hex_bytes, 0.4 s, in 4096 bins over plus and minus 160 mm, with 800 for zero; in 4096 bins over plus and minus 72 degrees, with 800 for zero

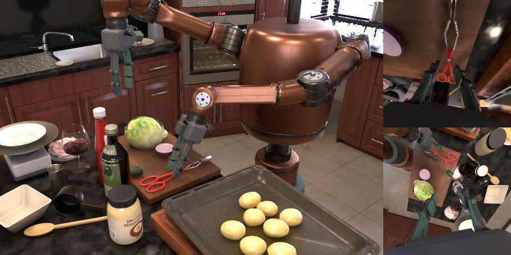R -219 418 1110, 1 100 0, -35 1 -94, 61. L -65 706 1070, -39 90 -17, 41 0 -91, 42. Camera 766, 0 46 89, 100 1 0

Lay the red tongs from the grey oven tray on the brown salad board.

8008008008008008008FB7F98066EC800800800B22
